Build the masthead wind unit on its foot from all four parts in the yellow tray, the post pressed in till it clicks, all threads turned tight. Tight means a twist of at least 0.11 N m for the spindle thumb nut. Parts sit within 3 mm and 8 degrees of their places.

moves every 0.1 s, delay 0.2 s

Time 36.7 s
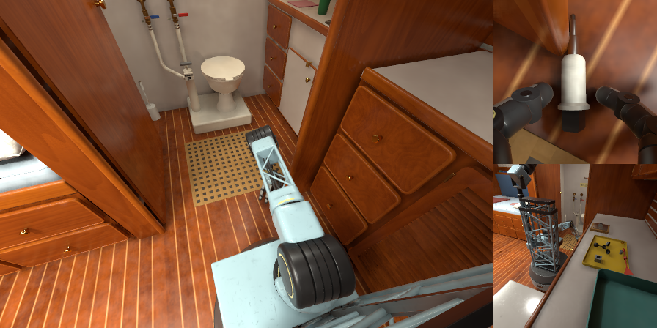C550 R552800436531589466427500432047t500464676i530624657m500534678r470625657e515641398

hold
R500502500t500502500m500498500
R501504500t500505500m500495500
Rt500505500m500495500
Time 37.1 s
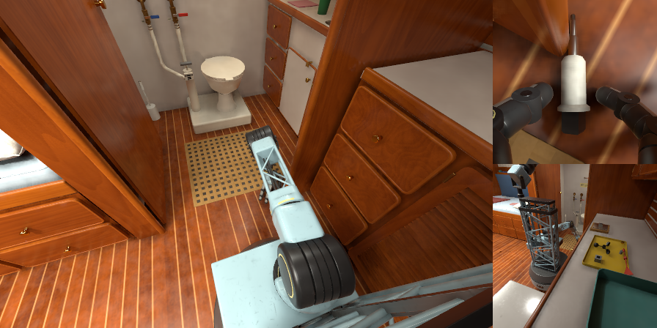C550 R552800436531589466427500432047t500464676i530625657m500534678r470625657e515641398

Rt500505500m500495500
Rt500505500m500495500
Rt500505500m500495500
Rt500505500m500495500
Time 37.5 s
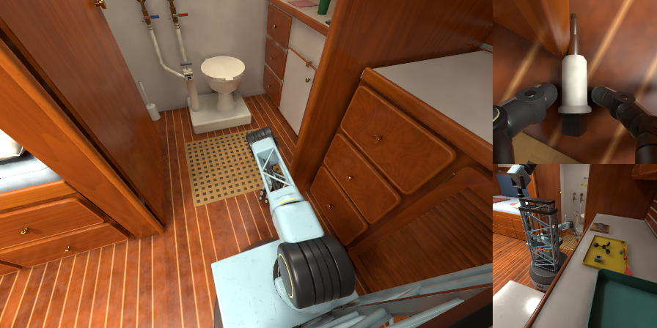C550 R552801436531589466427500432035t500469676i530625657m500528678r470625657e516643398

Rt500505500m500495500
Rt500505500m500495500
Rt500505500m500495500
Rt500503499i500500501m500496499
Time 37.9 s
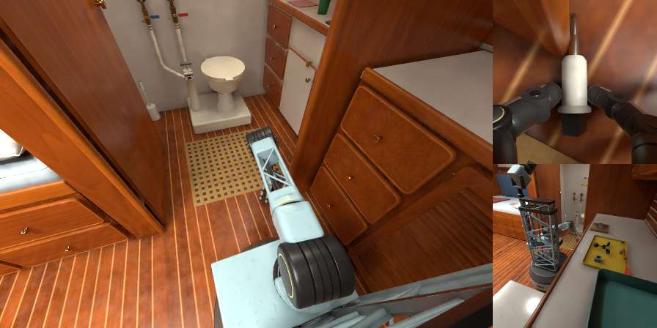C550 R552801436532589466427500432025t500474676i530625657m500522679r470625657e516643398

Rt500506498i500497503m500489496r500497503
R499500499t500510496i500493506m500483493r500493506
R492497496500503500500t500508497i500493506m500487495r500492507
R484495493500506500500t500505498i500492506m500493497r500492506
R475495490500511500500i500492506r500492506
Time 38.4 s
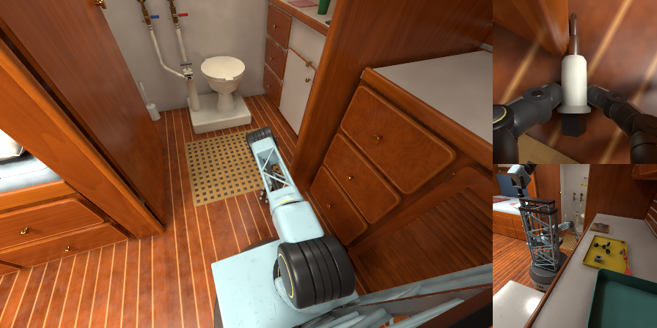C550 R551800435531589466426500433023t500475676i530619661m500521678r470619662e515642398

R469496486500515500500i500492506r500492506
R464498484500517500500t500506498i500492505m500490497r500492505
R464499484500518500500t500507498i500492505m500488497r500493504
R466500485500518501500t500508497i500492505m500487495r500496502e492497499
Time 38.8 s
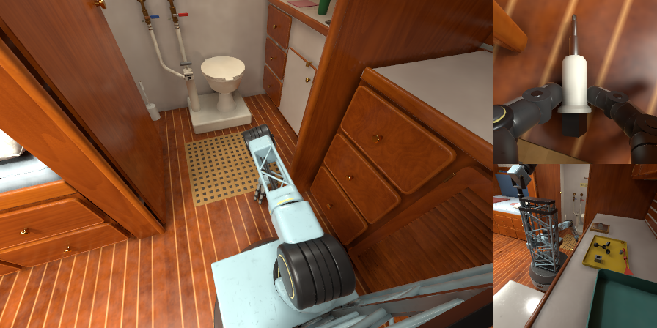C550 R538799429524589461414501449023t500475676i530610668m500522678r470610669e511639398

R469500486499516501500t500509497i500492505m500485495r500494503
R475501488499512501500t500510497i500492504m500484494r500493504
R481502491500509501500t500511496m500483493
R485504493500506500500i500496502r500495503
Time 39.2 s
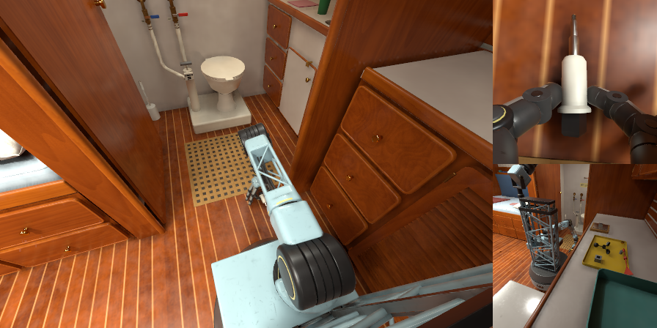C550 R525799423514589456405500470022t500475676i530600674m500521678r470602673e507637397

R488505495500503500500i500497501m500483494r500497501
R492505496
hold
R499505498499500498500r500498501
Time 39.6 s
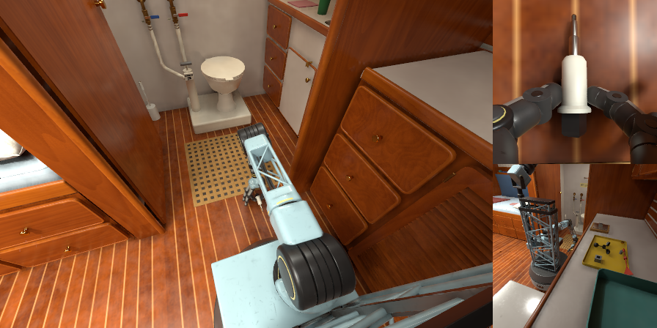C550 R520800421509589456403498476022t500476675i530595676m500521678r470596676e508636397

hold
hold
hold
Re492504497
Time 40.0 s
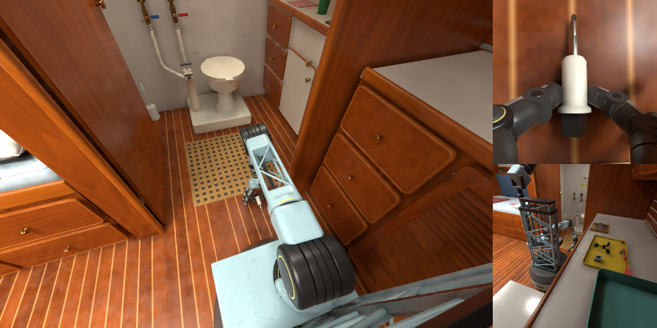C550 R520800421508589455403497476022t500476675i530595676m500521678r470596676e509637398

Re499503499
Re502503500
R499504498t500507498m500488496e501504500
R499503498501500496500t500502499m500496499r500499500e497500499
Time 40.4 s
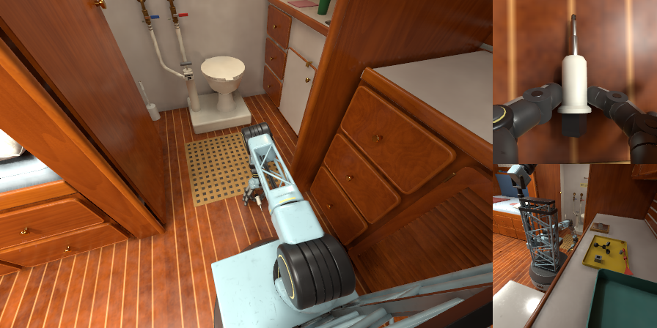C550 R520800421508589455403497476022t500476675i530595676m500521678r470596676e512636398

R499503498502500497500t500499500m500501500r500501500
R499503497504499498500
R500503497507499499500t500499500m500501500r500501500
R501502496511499500500t500499500
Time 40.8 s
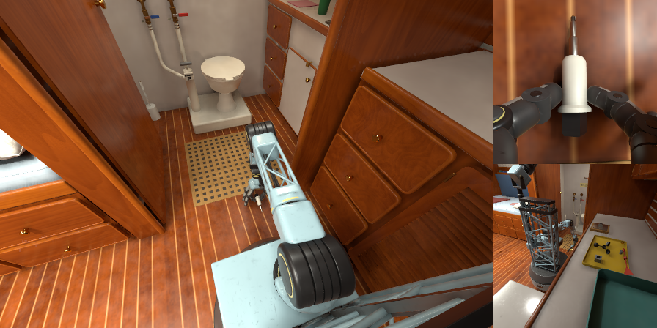C550 R519800421507591458403497476026t500474676i530595676m500523678r470595676e514633399

R502500495514499501500t500496500m500503500r500499500
R502500494516499503500t500493500i500511494m500507499r500510494
R503499494517499504500t500493500i500517491r500513493
R503499494518499505500i500517490m500504500r500518489
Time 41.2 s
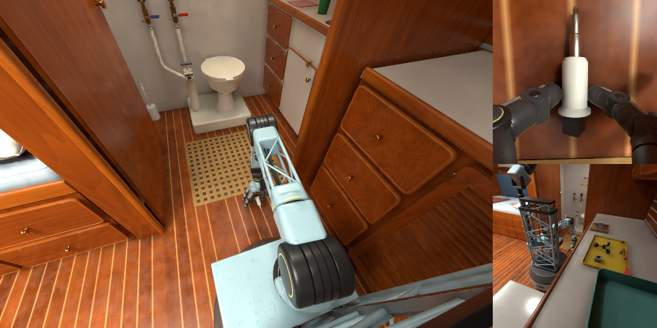C550 R520800419505596474403498475029t500472676i530595676m500525678r470596676e515626399

R503499494518499505500t500498500i500515490r500516489
R503499494518499505500t500501500i500513490r500514489
R502500494518499506500t500501500r500510492
R502500494518499506500i500507495
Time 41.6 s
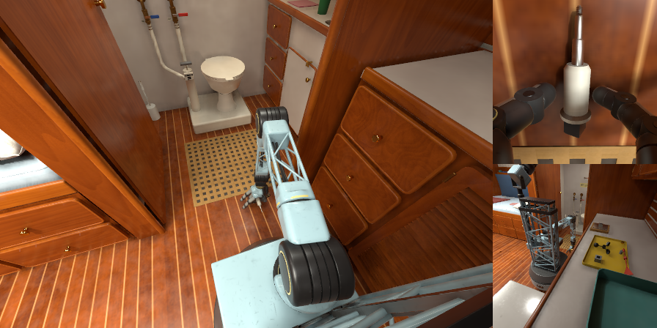C550 R521800417497600503404498473040t500467676i530617663m500530678r470618662e527617401

R502500495518499506500i500504497r500503498e548511501
R502500495517499505500e545513500
R502500496514499505500
R501500497511499504500
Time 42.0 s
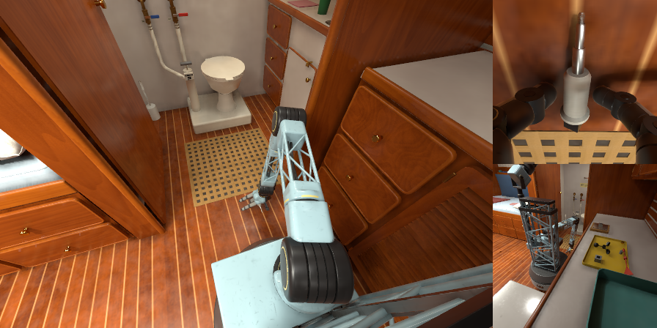C550 R521801416489596528404498472039t500468676i530624657m500530678r470625657e544620401

R501501497507500503500
R501501498504500502500
hold
hold
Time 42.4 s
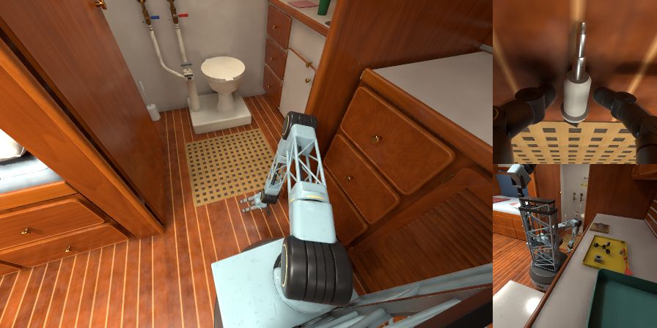C550 R521801415485591538404497471039t500468676i530625657m500530678r470625657e553625401

hold
R498501500t500503500m500496500
R497502500t500504500m500495500
R498502500t500504500m500495500
Rt500504500m500495500
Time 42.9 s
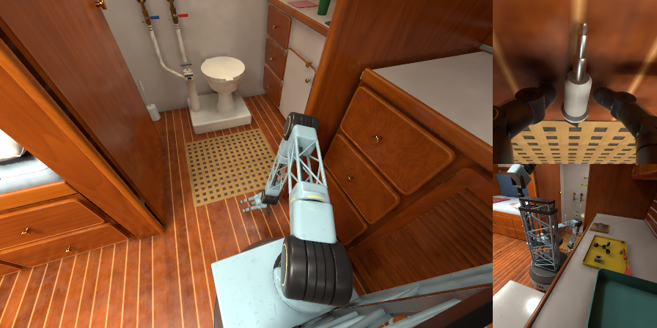C550 R521801415485591538404497471038t500468676i530625657m500529678r470625657e553626401

Rt500504500m500495500
Rt500505500m500495500
Rt500505500m500495500
Rt500505500m500495500
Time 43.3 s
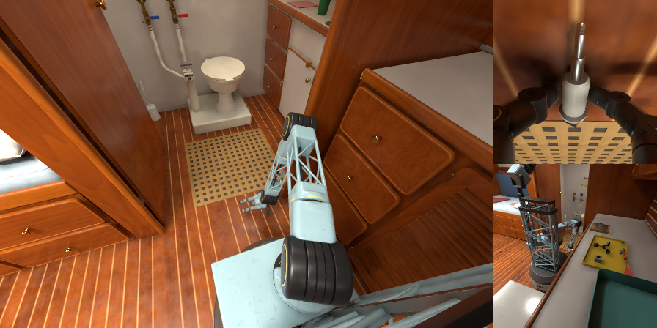C550 R521801415485591539404497471028t500471676i530625657m500523678r470625657e552626401

Rt500503499m500495499
Rt500511496i500495504m500485494r500497502
R498501500t500518493i500493506m500476488r500493506
R497494499t500520492i500493506m500473487r500493506
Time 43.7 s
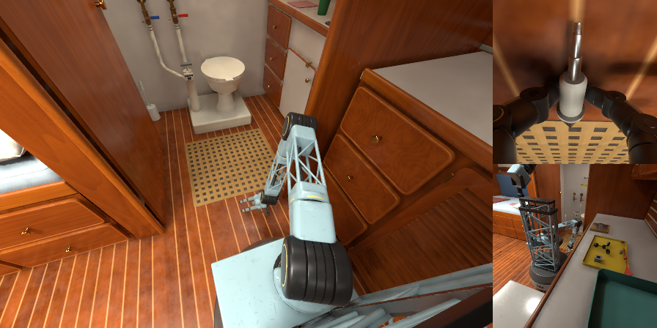C550 R521801415486591539404497471024t500472676i530624658m500519678r470624658e552626401

R495484498t500518494i500492506m500477490r500492506
R489473497500501500500t500512497i500492506m500485495r500492506e490473500
R481467495500502500500t500509497i500492506m500489496r500492506e484469499
R471466492500503500500t500511497i500492505m500486495r500492505e471467499
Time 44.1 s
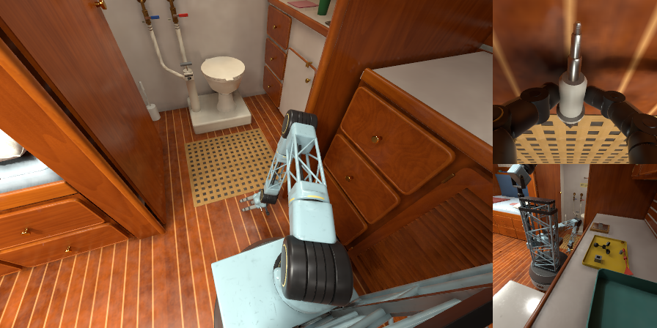C550 R518795414485591539404497471022t500473676i530614666m500518677r470614666e550619401

R464469489500504500500t500513496i500492505m500482493r500492505e460472498
R462474489500505499500t500515495i500493504m500479491r500495503e459477497
R467479490500505499500t500517494i500493504m500476490r500494503
R476483493500503500500t500518493i500494503m500474488
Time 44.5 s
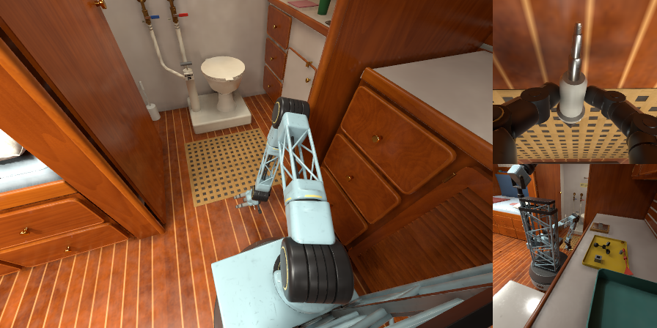C550 R504781410488591540403497477022t500473676i530605672m500519678r470605672e536606400

R484489495t500519493i500495502m500473487r500496502
R492495497500501500500i500496502r500496502
Ri500496502r500496502
hold
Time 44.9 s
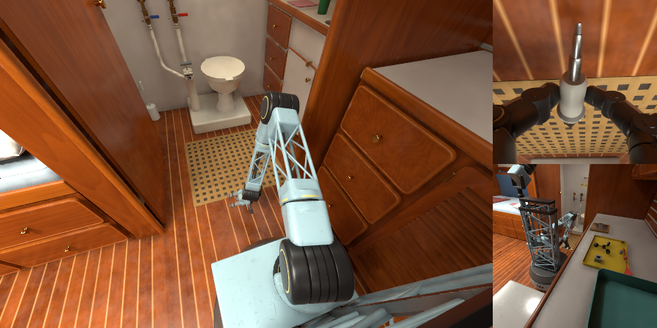C550 R497776407489591540402497480021t500474675i530598675m500519677r470600674e528601399

hold
Rr500498501
hold
R500498500
R500495500e501494500
R500491500e501491500
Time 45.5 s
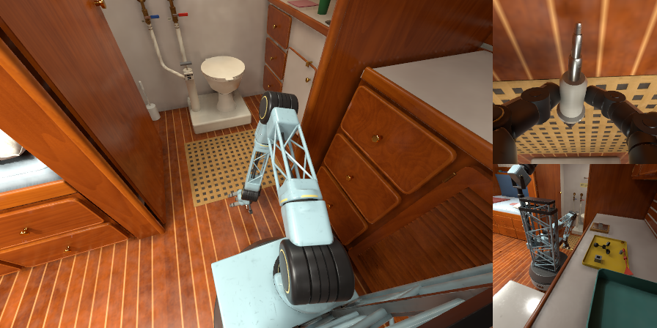C550 R497776408489591540402497480021t500474675i530595676m500518677r470596676e528601399

R500487500e501487500
R500484500e500484500
R500481500e500480500
R500478500e500477499
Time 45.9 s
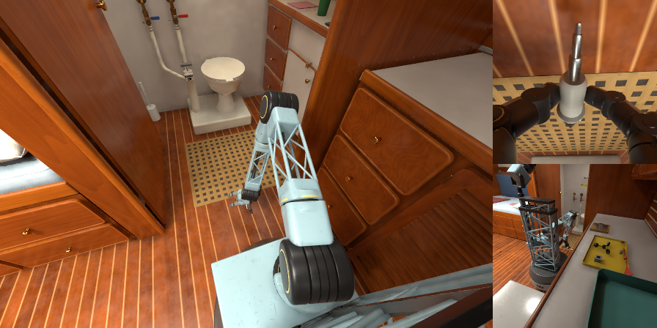C550 R497775407489591540402497480021t500474675i530595676m500518677r470596676e528601398

R500480500e500479499
R500484500e500483500
R500485500e500484501
R500480500e500479500
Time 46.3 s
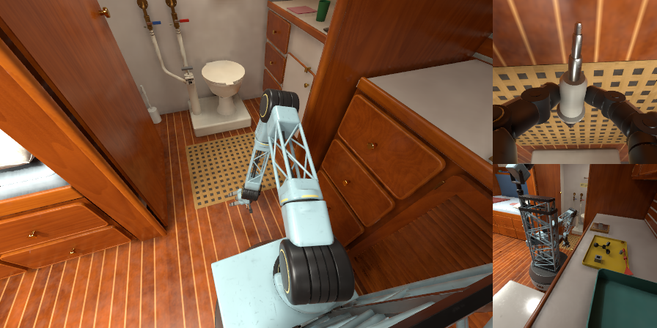C550 R497774408489591540402497480021t500474675i530595676m500518677r470596676e528599398

R500479500e500479500
R500480500e500480500
R500481500e500480500
R500483500e500482500
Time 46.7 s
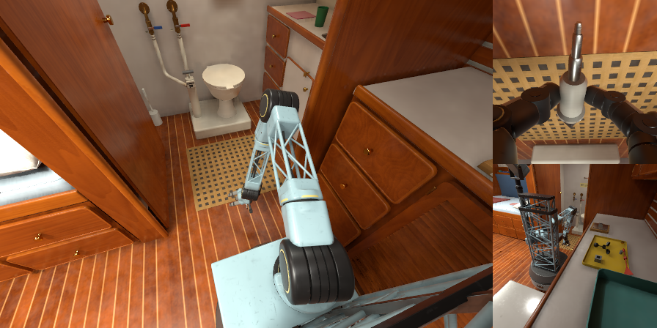C550 R497774408489591540402497480021t500474675i530595676m500518677r470596676e528598398

R500483500e500482500
R500484500e499483501
R500481500e500481500
R500482500e501481500
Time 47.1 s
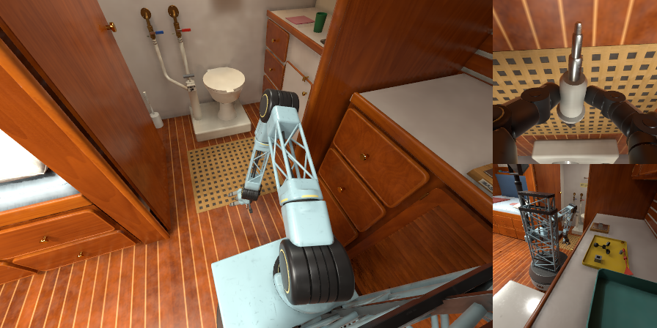C550 R497774408489591540402497480021t500474675i530595676m500518677r470596676e528599398

R500483500e500483500
R500483500e500482500
R500482500e500482500
R500481500e500481500
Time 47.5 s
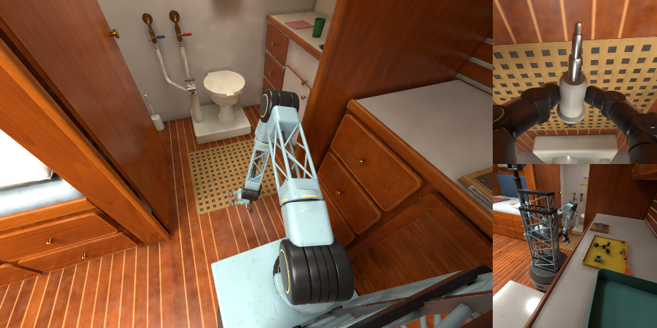C550 R497774408489591540402497480021t500474675i530595676m500518677r470596676e528599398

R500481500e500481500
R500482500e500482500
R500482499e500481500
R500482499e500482500
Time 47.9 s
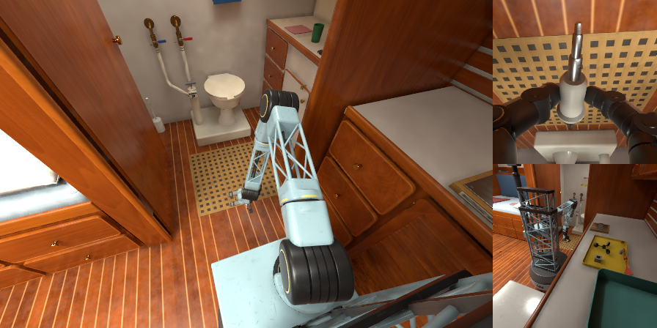C550 R497774408489591540402497480021t500474675i530595676m500518677r470596676e528599398

R500482500e500481500
R500483500e500483500
R500484500e501483501
R500481500e500481500
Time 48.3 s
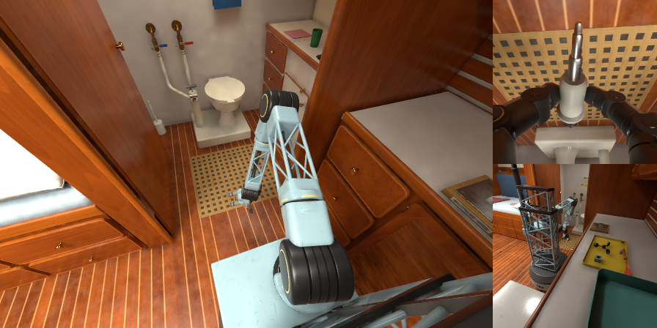C550 R497774408489591540402497480021t500474675i530595676m500518677r470596676e528598398

R500481500e500481500
R500482500e500481500
R500482500e500482500
R500481500e500481500
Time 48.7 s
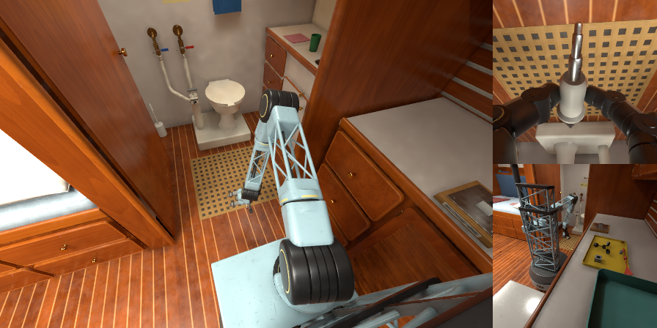C550 R497774407489591540402497480021t500474675i530595676m500518677r470596676e528599398

R500480500e500480500
R500480500e500480500
R500480500e500480500
R500481500e500480500
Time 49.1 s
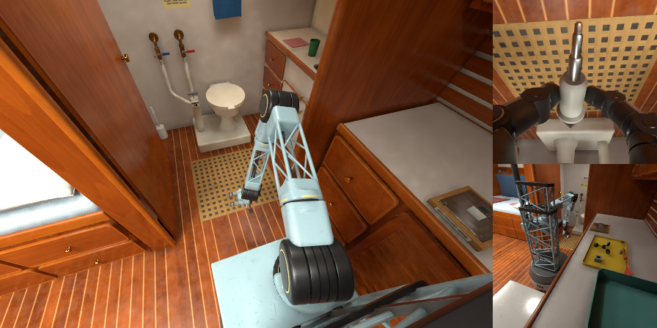C550 R497774408489591540402497480021t500474675i530595676m500518677r470596676e528598398

R500482500e500481500
R500482500e500482500
R500482500e500481500
R500483500e500483500
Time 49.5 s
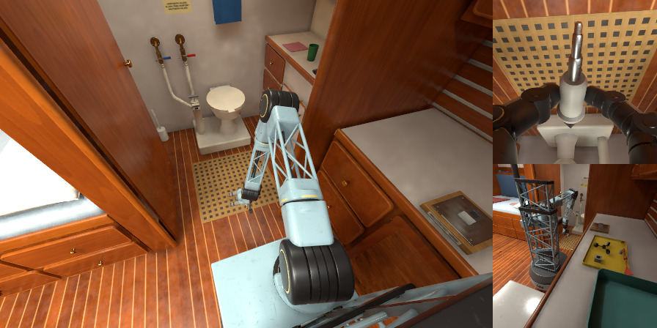C550 R497774408489591540402497480021t500474675i530595676m500518677r470596676e528599398

R500484500e500484500
R500484500e500484500
R500484500e500484500
R500485500e500485501
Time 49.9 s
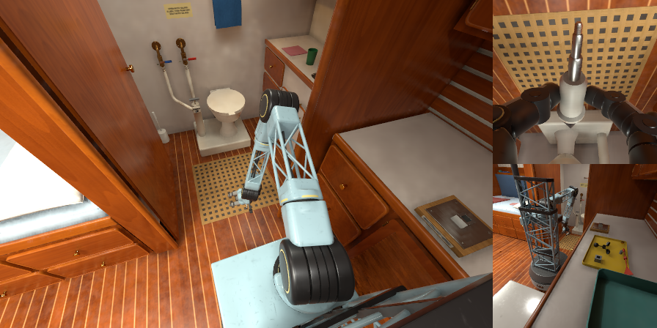C550 R497774408489591540402497480021t500474675i530595676m500518677r470596676e528599398

R500487500e501487502
R500490500
R500494500e500494500
hold
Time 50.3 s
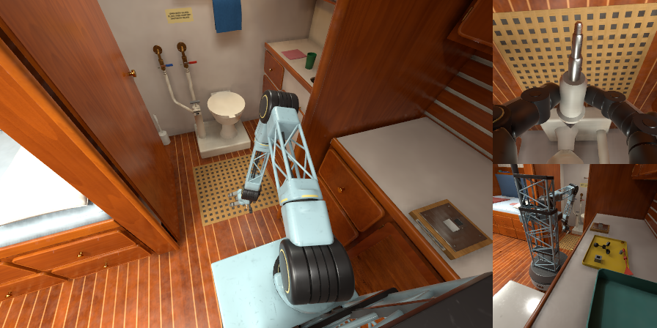C550 R497776408489591540402497480021t500474675i530595676m500518677r470596676e528601399

hold
hold
hold
Re488498498
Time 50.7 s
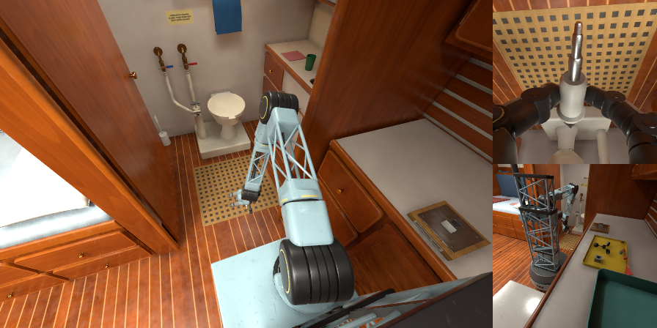C550 R497776408489591540402497480021t500474675i530595676m500518677r470596676e528601398

Re479495497
Re476495496
Re477494496
Re475496495
